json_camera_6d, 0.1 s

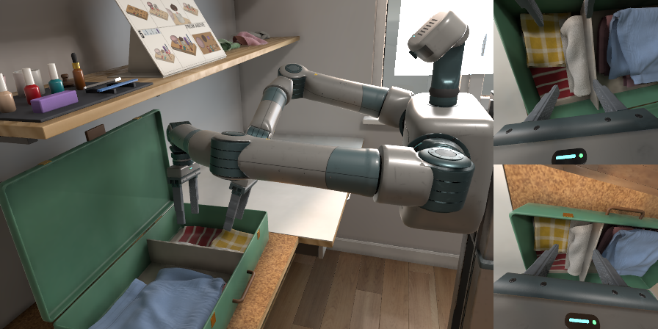R -40 169 1156, -26 91 32, -32 23 -92, 84. L -185 159 1203, 6 97 22, -32 22 -92, 84. Base. Camera 738, -7 -92 -38
{"right": {"position": [-0.040, 0.169, 1.156], "rotation": [0.912, 0.339, -0.231, -0.318, 0.228, -0.920], "gripper": 0.084}, "left": {"position": [-0.185, 0.159, 1.203], "rotation": [0.945, 0.019, -0.327, -0.323, 0.224, -0.920], "gripper": 0.084}, "base": [0.000, 0.000, 0.000]}

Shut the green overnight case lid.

{"right": {"position": [-0.033, 0.146, 1.144], "rotation": [0.914, 0.339, -0.224, -0.318, 0.254, -0.913], "gripper": 0.084}, "left": {"position": [-0.180, 0.136, 1.191], "rotation": [0.944, 0.014, -0.331, -0.323, 0.259, -0.910], "gripper": 0.084}, "base": [0.000, 0.000, 0.000]}
